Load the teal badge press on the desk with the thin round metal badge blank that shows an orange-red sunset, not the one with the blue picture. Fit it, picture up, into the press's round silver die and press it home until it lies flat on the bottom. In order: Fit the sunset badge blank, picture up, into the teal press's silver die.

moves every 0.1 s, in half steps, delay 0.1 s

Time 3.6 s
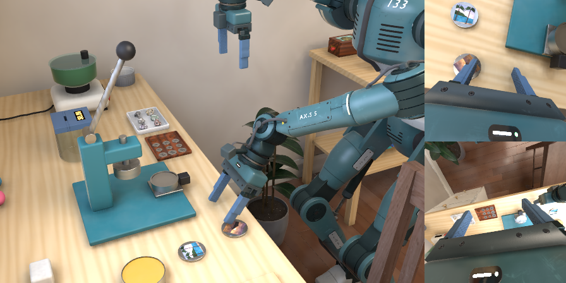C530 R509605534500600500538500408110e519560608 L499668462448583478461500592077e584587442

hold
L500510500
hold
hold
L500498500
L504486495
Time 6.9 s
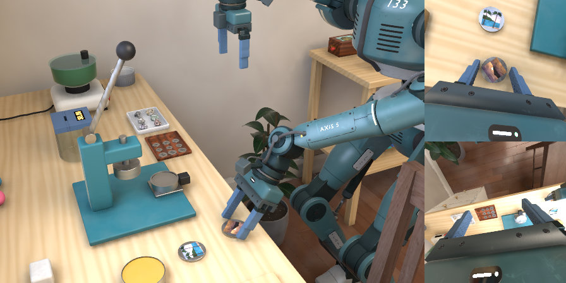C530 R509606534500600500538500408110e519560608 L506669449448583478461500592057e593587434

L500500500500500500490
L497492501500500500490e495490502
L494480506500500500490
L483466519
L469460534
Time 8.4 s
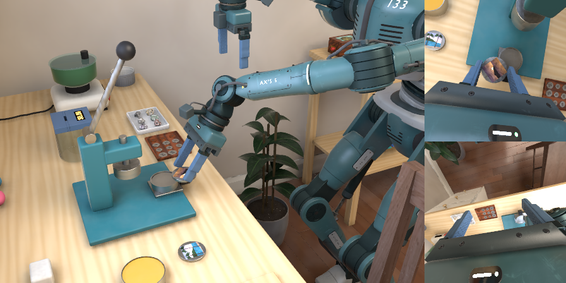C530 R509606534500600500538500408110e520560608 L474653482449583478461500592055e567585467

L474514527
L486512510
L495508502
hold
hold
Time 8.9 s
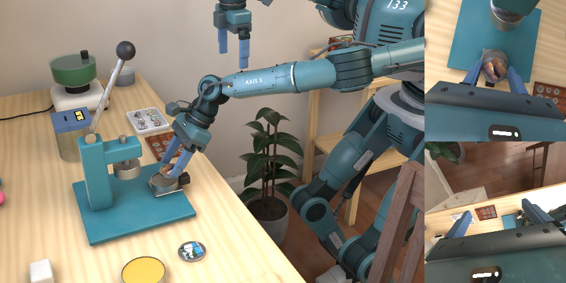C530 R509606534500600500538500408110e520560608 L469656487448583478461500592055e564588473

hold
hold
hold
L490502492
L481506487
L479510487
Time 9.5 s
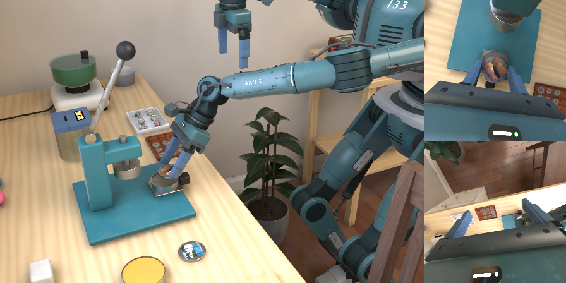C530 R509606534500600500538500408110e520560608 L467656485448583478461500592055e564589475

L484510492
L491506495500500500500
L496506499
L498506499
L500506500
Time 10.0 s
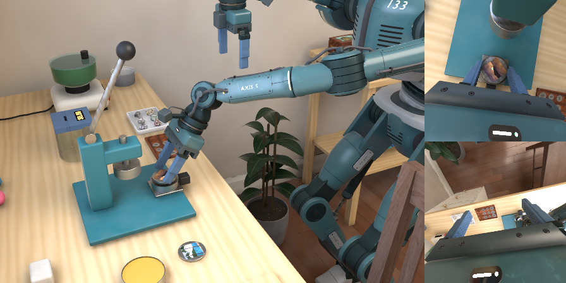C530 R509606534500600500538500408110e520560608 L465658484448583478461500592055e563592478

L500506500
L501506498
L498506499
hold
L500504500
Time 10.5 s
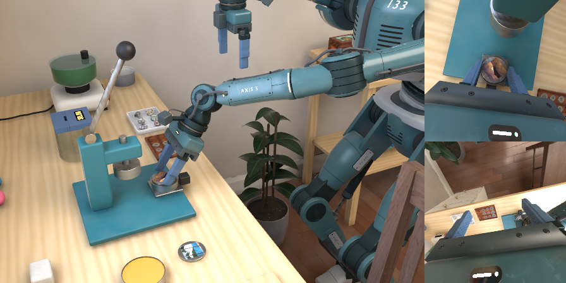C530 R509606534500600500538500408110e520560608 L465659484448583478461500592055e563593479

hold
hold
L502504501501500498510
L502502501501500498509
hold
L499502504
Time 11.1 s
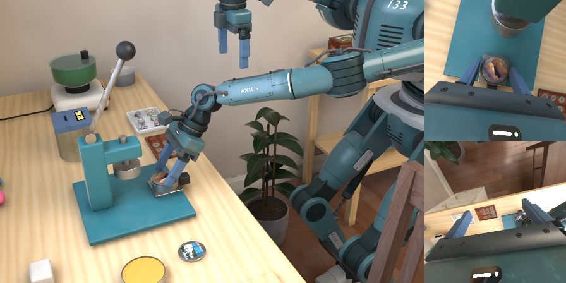C530 R509606534500600500538500408110e520560608 L465659484449583478461500592064e563593479

L499496502
L499488502
L500482500500500500497
L500486500
hold
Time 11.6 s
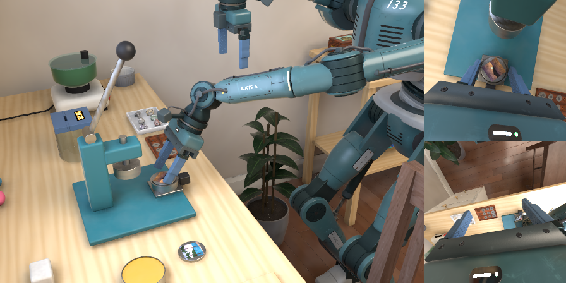C530 R509606534500600500538500408110e520560608 L465657484449583478461500592061e563592478

hold
L500500500500500500479
hold
hold
hold
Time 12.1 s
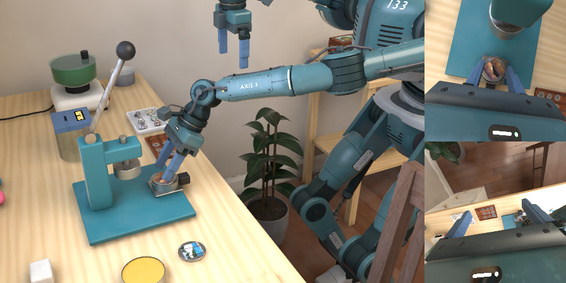C530 R509606534500600500538500408110e520560608 L465657484449583478461500592040e563592478

L501500498500500500487
L501502498
L500504500
L499508502
L499510502
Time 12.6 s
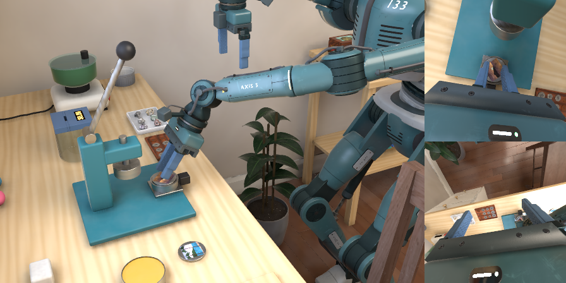C530 R509606534500600500538500408110e520560608 L465657484449583478461500592027e563592478

L500510500
L500512500
L500512500
L500514500
L500516500
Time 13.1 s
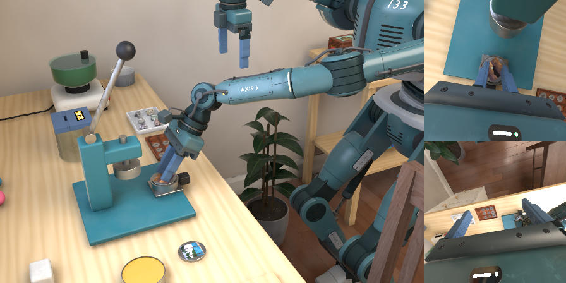C530 R509605534500600500538500408110e520560608 L465658484448583478461500592027e563593479

hold
hold
L503500499
L504482499501500498540
L512456496500500500540
L522434493500500500540e512442453
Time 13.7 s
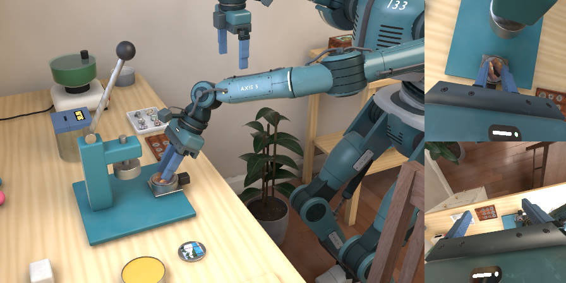C530 R508606534500600500538500408110e520560608 L466655484449583478461500592036e564590475

L534432486500500500540
L542440483500500500540
L551450480500500500540
L556456479500500500540
L555466481500500500538
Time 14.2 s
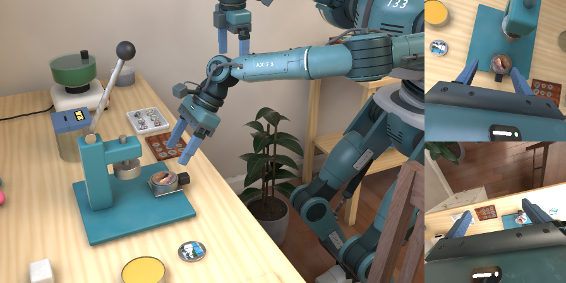C530 R509606534500600500538500408110e519560608 L477640480448583478461500592081e571576459

L548478483
L536488487
L522494491
L510496497
hold
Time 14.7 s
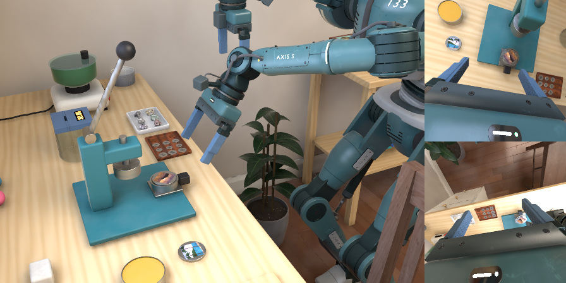C530 R509606534500600500538500408110e519560608 L486636477448583478461500592110e577572452

hold
hold
hold
hold
hold
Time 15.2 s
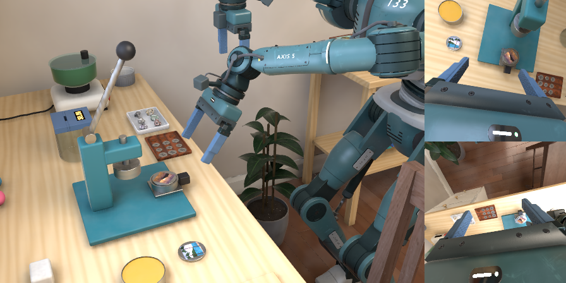C530 R509606534500600500538500408110e519560608 L485636477448583478461500592110e577572452

hold
hold
hold
hold
hold
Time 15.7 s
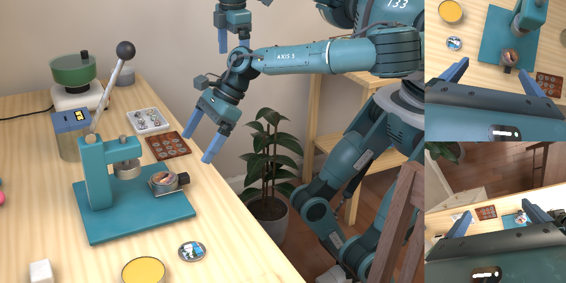C530 R509606534500600500538500408110e519560608 L485636477448583478461500592110e576572452

done
